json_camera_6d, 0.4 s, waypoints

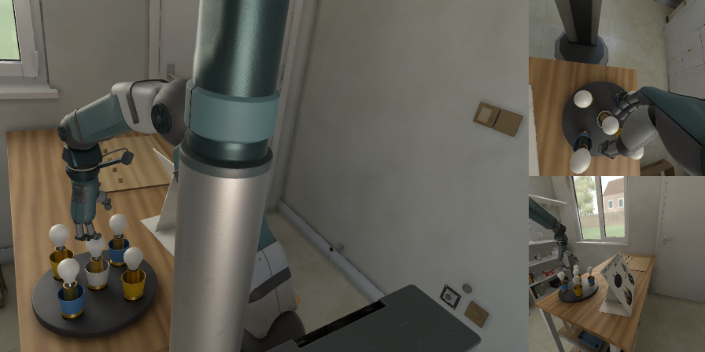R -382 104 926, -1 45 89, -23 87 -44, 57, tips 15 11 125, 21 82 125, 4 83 125. Base. Camera 796, 14 -88 -44
{"arm": {"position": [-0.382, 0.104, 0.926], "rotation": [0.973, 0.209, -0.094, -0.229, 0.867, -0.443], "gripper": 0.057, "thumb": [0.015, 0.011, 0.125], "index": [0.021, 0.082, 0.125], "middle": [0.004, 0.083, 0.125]}, "base": [0.000, 0.000, 0.000]}

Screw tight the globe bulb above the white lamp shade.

{"arm": {"position": [-0.394, 0.103, 0.931], "rotation": [0.829, -0.135, 0.542, 0.342, 0.890, -0.302], "gripper": 0.057, "thumb": [0.015, 0.011, 0.125], "index": [0.021, 0.082, 0.125], "middle": [0.004, 0.083, 0.125]}, "base": [0.000, 0.000, 0.000]}
